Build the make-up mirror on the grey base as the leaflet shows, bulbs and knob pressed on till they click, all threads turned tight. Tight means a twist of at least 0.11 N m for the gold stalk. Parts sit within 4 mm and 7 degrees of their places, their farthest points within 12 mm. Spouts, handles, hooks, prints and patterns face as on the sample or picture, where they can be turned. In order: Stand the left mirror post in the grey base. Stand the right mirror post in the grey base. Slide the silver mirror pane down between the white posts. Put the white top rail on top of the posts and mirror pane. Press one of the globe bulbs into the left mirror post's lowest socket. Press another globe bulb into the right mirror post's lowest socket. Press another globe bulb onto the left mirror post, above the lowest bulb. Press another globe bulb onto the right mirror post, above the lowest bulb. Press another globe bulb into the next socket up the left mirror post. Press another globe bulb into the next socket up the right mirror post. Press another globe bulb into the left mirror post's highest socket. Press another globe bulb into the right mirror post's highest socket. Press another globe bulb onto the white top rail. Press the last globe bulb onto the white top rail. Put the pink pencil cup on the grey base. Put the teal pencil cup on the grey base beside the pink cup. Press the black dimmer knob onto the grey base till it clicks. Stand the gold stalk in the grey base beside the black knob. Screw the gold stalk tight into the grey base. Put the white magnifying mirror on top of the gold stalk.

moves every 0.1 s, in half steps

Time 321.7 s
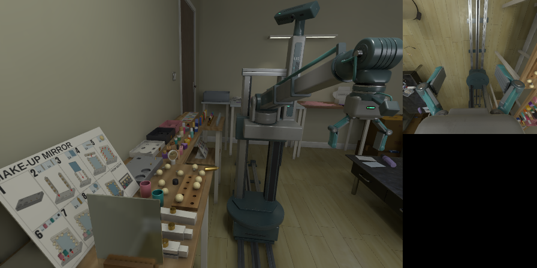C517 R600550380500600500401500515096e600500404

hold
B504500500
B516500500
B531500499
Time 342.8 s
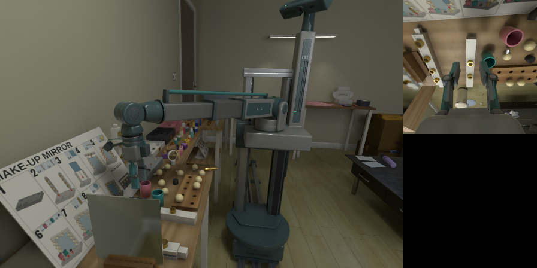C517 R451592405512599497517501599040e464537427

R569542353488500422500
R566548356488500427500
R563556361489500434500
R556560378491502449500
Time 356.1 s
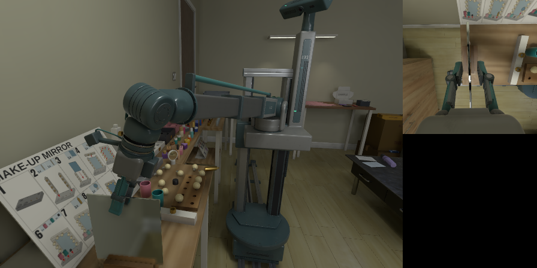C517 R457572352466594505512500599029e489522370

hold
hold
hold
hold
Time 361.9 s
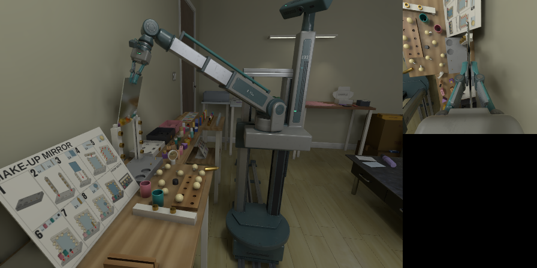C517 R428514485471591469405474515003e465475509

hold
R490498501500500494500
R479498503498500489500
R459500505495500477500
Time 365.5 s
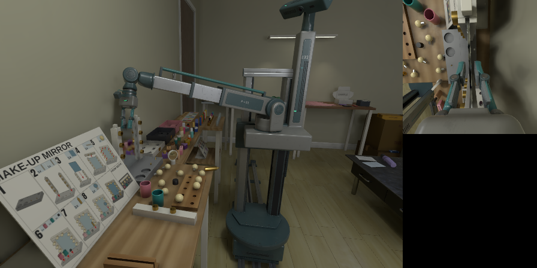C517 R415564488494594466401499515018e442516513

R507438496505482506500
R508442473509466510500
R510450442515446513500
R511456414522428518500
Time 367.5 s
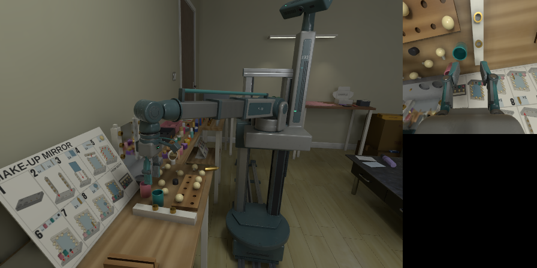C517 R461593413499600499471499404042e478538431

R560578445501490499500
R543554461500492500500
R525532477
R513516488
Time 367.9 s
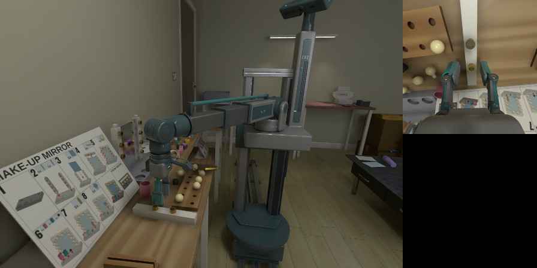C517 R469604405500600500476500403042e486548424

R504506496
hold
hold
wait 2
R500510500
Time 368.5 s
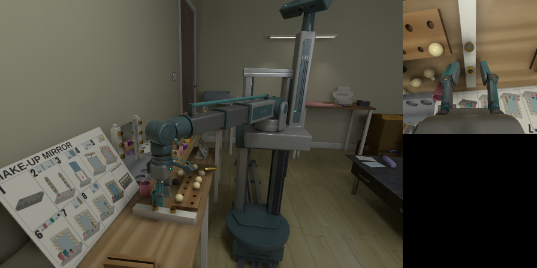C517 R470605405500600500477500403042e486549424

R500524500501498499500
R499542501
R499552501
R499550501499500499500
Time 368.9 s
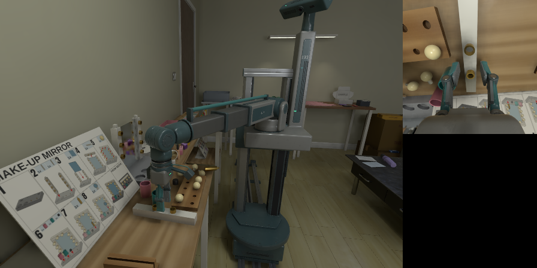C517 R470610405500600501477501403042e486554423

R500542500
R500526500
R500512500500500500460
R500502500500500500460
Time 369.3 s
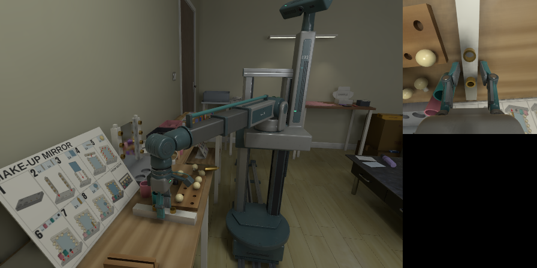C517 R470616405501600500477500403042e485558424

R500500500500500500460
hold
R500500500500500500464
hold
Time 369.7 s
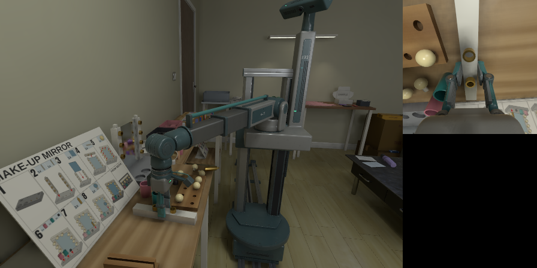C517 R470616405501600500477500403029e485558424

hold
hold
R500498500
R500486500
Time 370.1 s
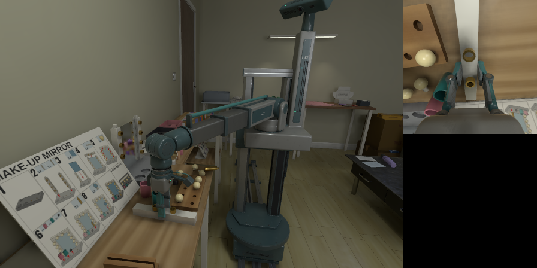C517 R470616405501600500477500403029e485558424

R499470501501502501500
R498446510501506507500
R495428524501514516500
R488410546501528531500
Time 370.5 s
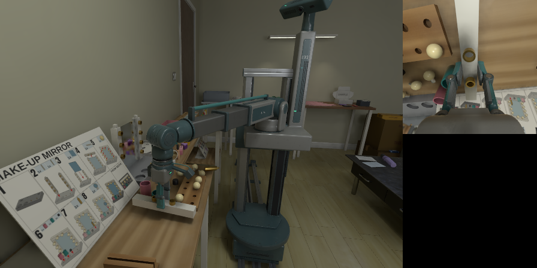C517 R469607407495600501472499404029e487552425

R482400566502540544500
R477388584499552555500
R473378595493556563500
R470374603487558569500
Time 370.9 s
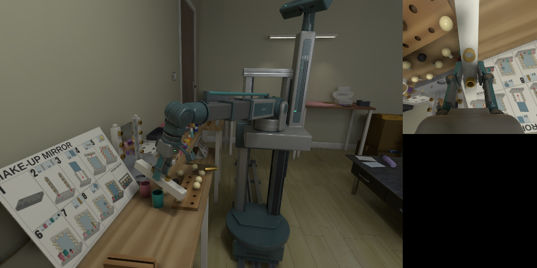C517 R465587421465593505448485416029e499539436

R466374605483556570500
R457378610477554573500
R448386612473552574500
R437398618467546574500
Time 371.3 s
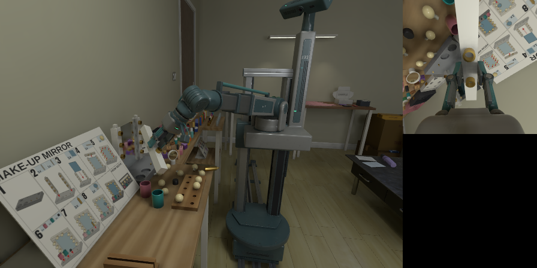C517 R457567440431572510438449440029e511531451

R427410621463542575500
R414426625461536573500
R405440625459530570500
R398452623459524568500
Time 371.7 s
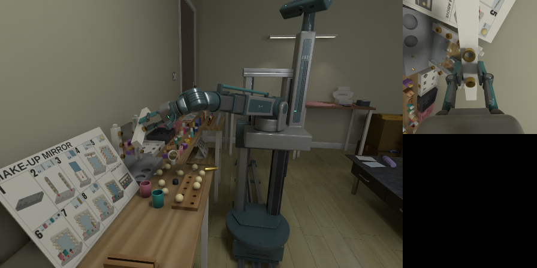C517 R443554461410541514457416468029e512534468

R394462621459518565500
R399470614461512561500
R408478604464508555500
R426488582470504544500
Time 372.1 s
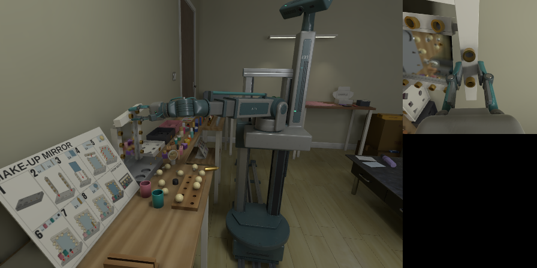C517 R426549480402511515488401492029e503543485

R443500563479502533500
R464514538486502521500
R481524520
R493522507
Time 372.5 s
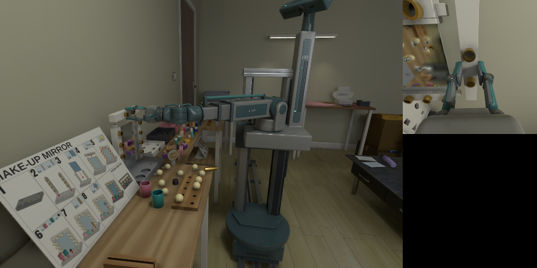C517 R420551487401500515500400500029e498551491

R497512503499500501500
hold
hold
hold
R500504500
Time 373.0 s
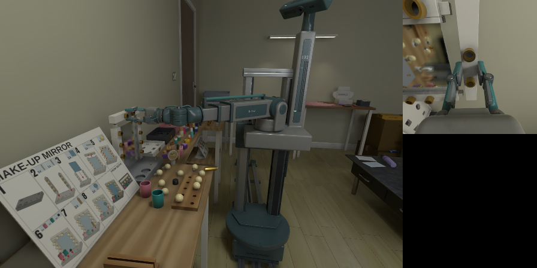C517 R420552487401500515500400500029e497552492

R501508501
R501512501
R501512501
R500514500
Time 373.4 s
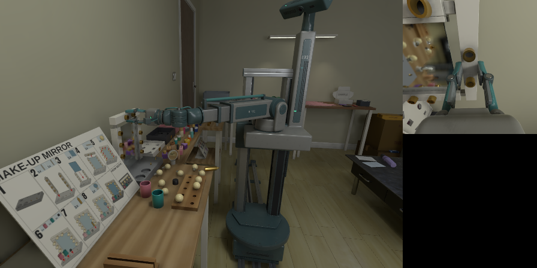C517 R420554487401500515500400500029e497554492

R500514500
R500516500
R500520500
R500524500
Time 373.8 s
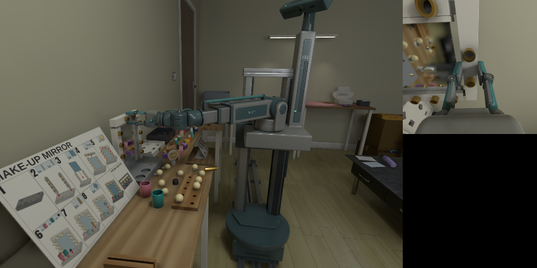C517 R420556487401499515501400500029e497556492

R499524499
R497520500
hold
hold
R497506500499498496500
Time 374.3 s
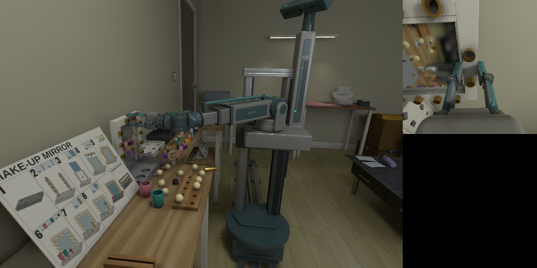C517 R420557487401498515502400500029e497558492

R497502500
hold
R499502501500498497511
hold
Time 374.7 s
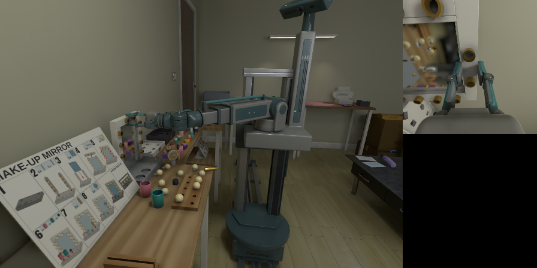C517 R420557487401500514500400500029e497557492

R500502500499500499500
hold
hold
hold
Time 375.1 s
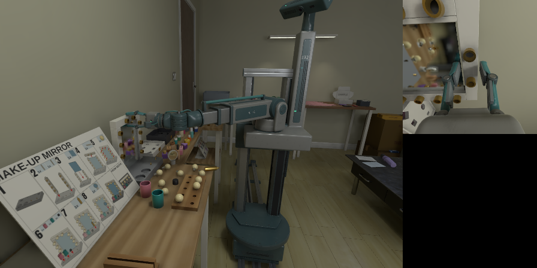C517 R420558487401500514500400501040e497557492

hold
R510500499
R521500497
R541500495
R560500491
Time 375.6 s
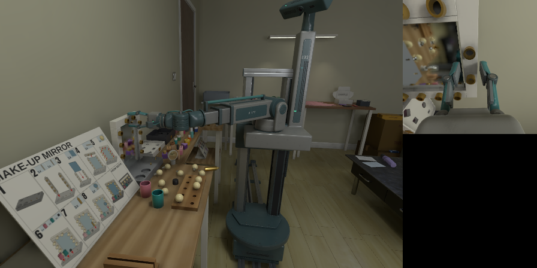C517 R423558487401500514500400501040e500557492

R574500489
R577500489
R564500490
R546500494
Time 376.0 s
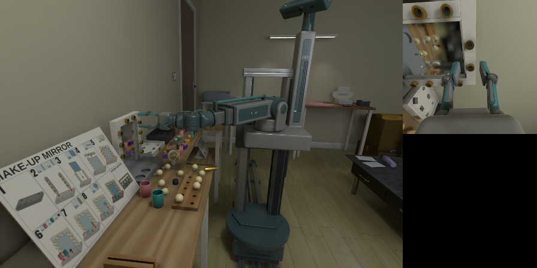C517 R435558485401500514500400501040e512557491

hold
R510500499
hold
hold
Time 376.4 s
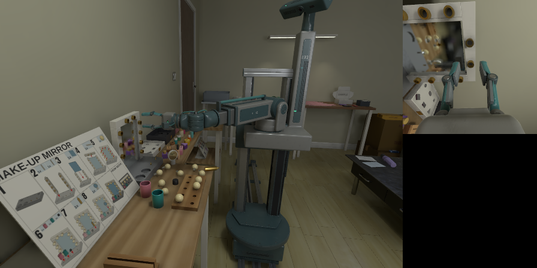C517 R438558485401500514500400501040e515557491

hold
B499500500
B493500500
B483500500
B471500500
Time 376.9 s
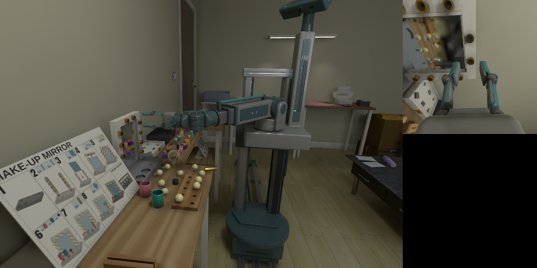C517 R439558489401500514500400500040e515557494

B460500500
B450499500
B442499500
B437500500
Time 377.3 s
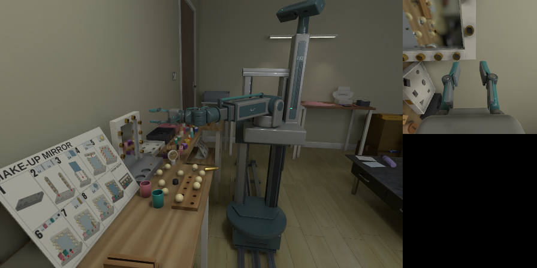C517 R442558511401500514500400500040e518557514

B434500499
B434499499
B436499500
B440500500
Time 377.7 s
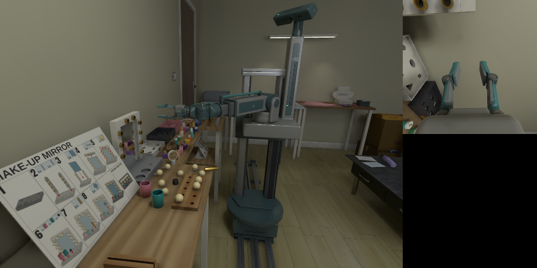C517 R446558539401500514500400501040e522557542

B446500500
B454499500
B464499500
B475500500
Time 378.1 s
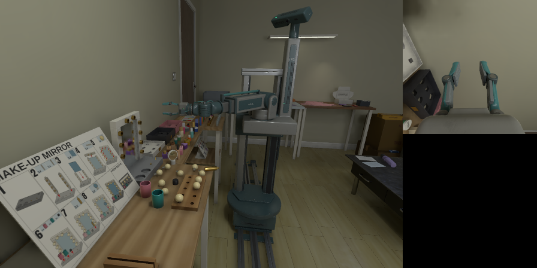C517 R449557557401500514500400501040e525557562

B487500500
hold
hold
hold
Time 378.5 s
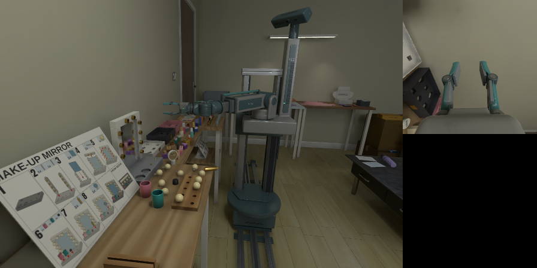C517 R449558558401500514500400500040e526557565

hold
hold
hold
R499504493496500496500
R501512483492500491500
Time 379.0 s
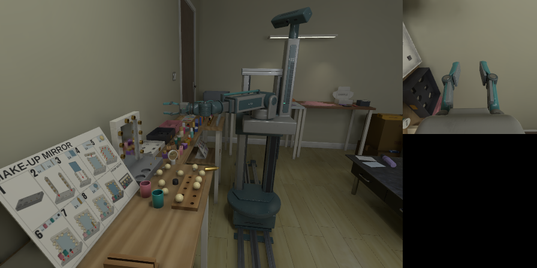C517 R449558558401501514499400501040e526556565

R500522465482500484500
R501534448474502475500
R500548426462506464500
R500560408452510454500
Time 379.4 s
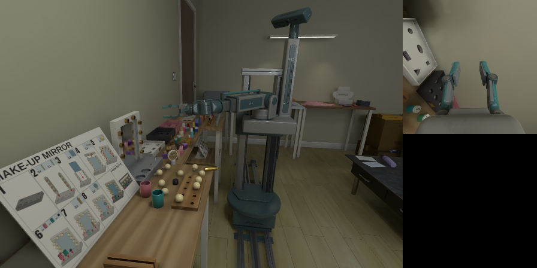C517 R449563551402516515487402515040e524554558

R501572388443514444500
R501580374440520438500
R503584367439526434500
R504588366442532431500
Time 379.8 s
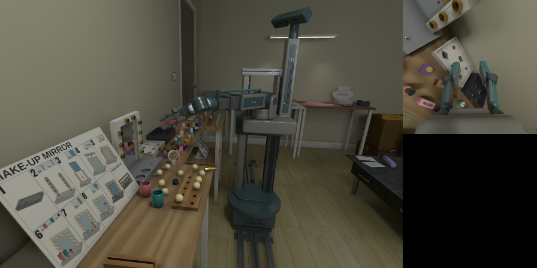C517 R449576531415552513460422548040e516548540

R504586366444538430500
R506584364448542428500
R506584364454546429500
R506582367459550429500
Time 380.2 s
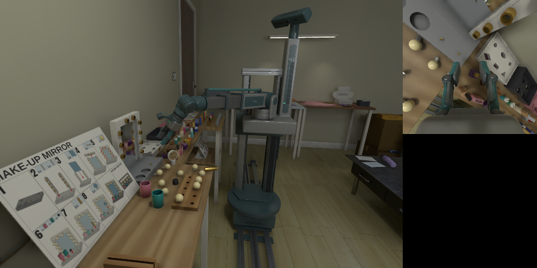C517 R450590508447584508451461578040e499544520

R505578376468550432500
R505570387474548437500
R503560405481542447500
R503548424486534456500
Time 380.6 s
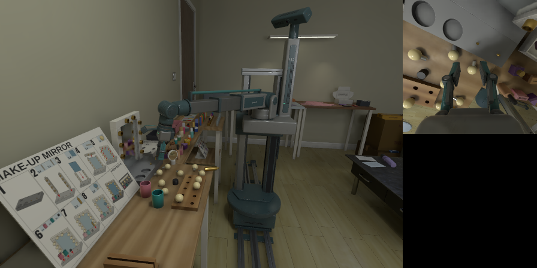C517 R451603488483598503468492594040e479547503

R502534446492524467500
R501522466494516478500
R501510483498508489500
hold
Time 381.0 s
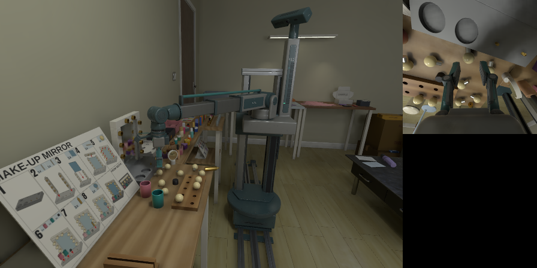C517 R452607480498600500478500598040e471551497

hold
hold
R499510499499496501500
R499520499498492504500
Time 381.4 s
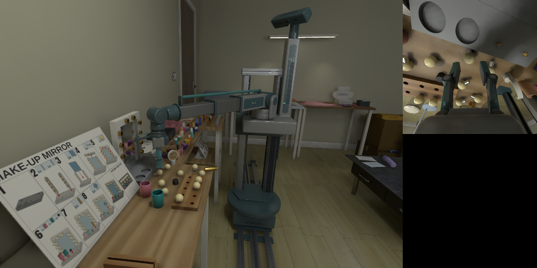C517 R451608480499600500477500597040e470551497

R497540497498490504500
R499552499498490504500
R499554499
R499544499
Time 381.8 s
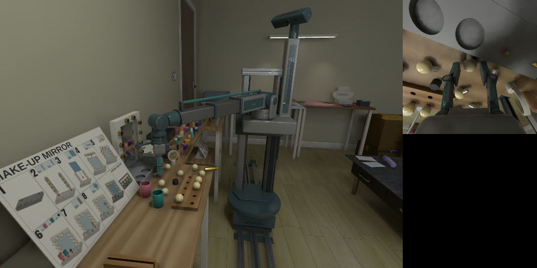C517 R451616480497600499473500596040e471558497

R500526500
R500514500500500500460
hold
hold
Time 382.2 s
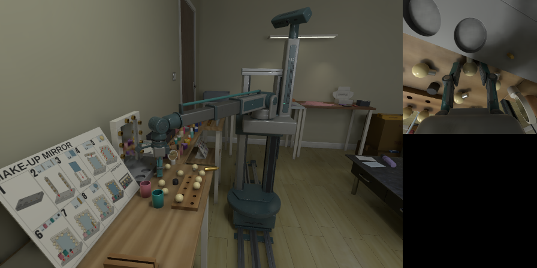C517 R451619479497600499473500596036e471561497

hold
hold
hold
hold
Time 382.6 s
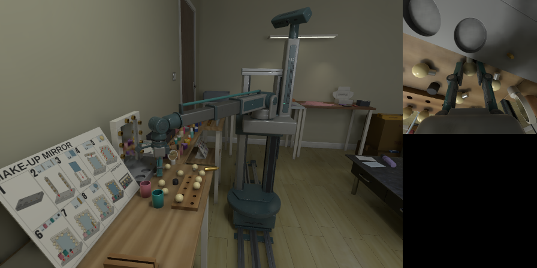C517 R451619479497600499473500596027e471561497

hold
R500498500
R500488500
R499472499
R496448496
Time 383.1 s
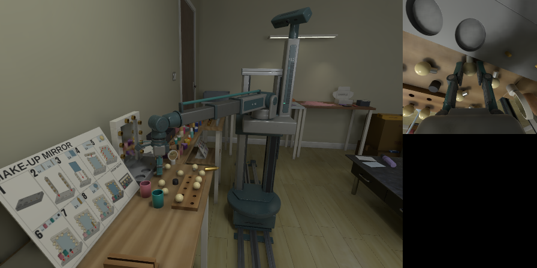C517 R451616479497600499473500596026e471559497

R490430493500502503500
R482426484497506506500
R476434476494512511500
R462454462488524519500
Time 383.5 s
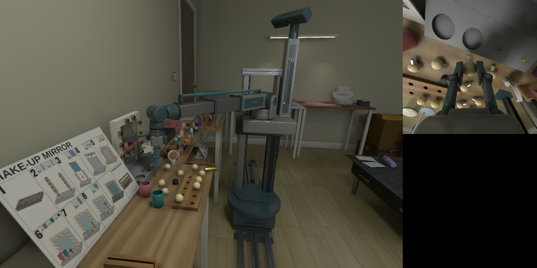C517 R448604476493600497477501597026e470549496

R450472451482536528500
R439494442474546537500
R432508438469552540500
R435514443467546538500
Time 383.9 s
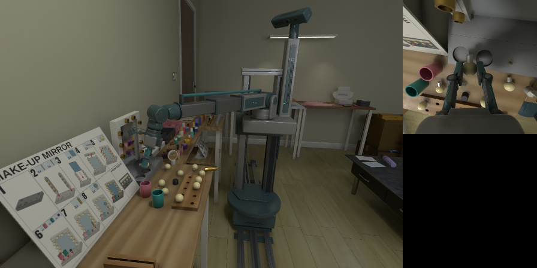C517 R438603467471595488502513599026e472549492

R438514453470538530500
R447510472479524519500
R458506487488514511500
R473502497
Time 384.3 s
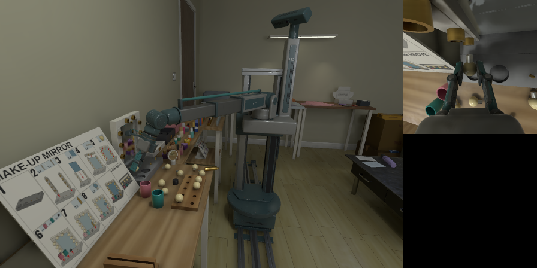C517 R429605462458589482514526596026e471554490

hold
hold
hold
R499502501494498500500
R499502501486498499500
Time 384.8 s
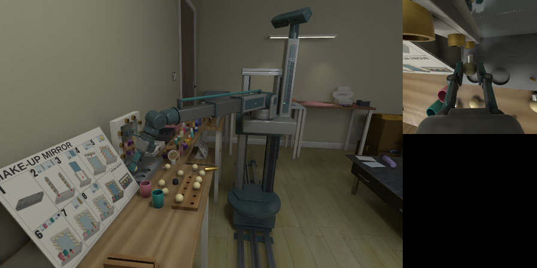C517 R428605462458589482514526595026e470554490

R496500504472498499500
R496500504462496497500
R494500505462496497500
R494500503470498497500
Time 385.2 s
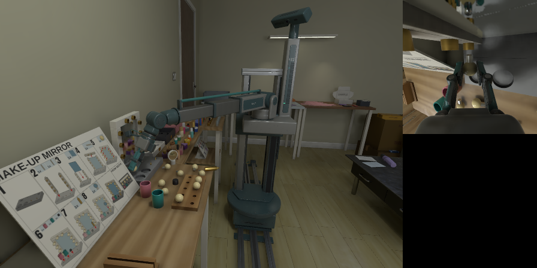C517 R427605463459584465513543589026e469557500

R497498500483498499500
hold
R500500500
hold
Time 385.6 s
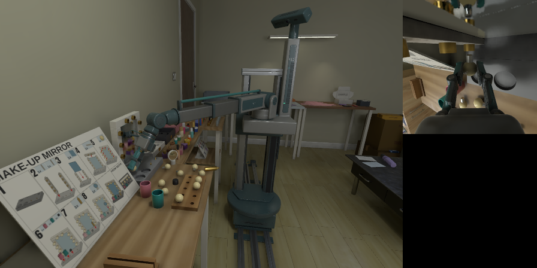C517 R427605463460582458512550586026e468558503

hold
R497500500499502499500
R494500500
R489500502
R481500503
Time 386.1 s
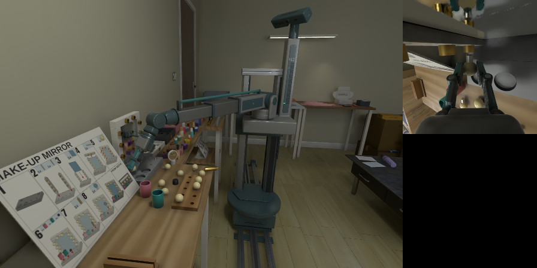C517 R426605463460582458513550585026e467558503

R479498503500500497500
R476498503500500494500
R470496506500500492500
R464494506499500490500
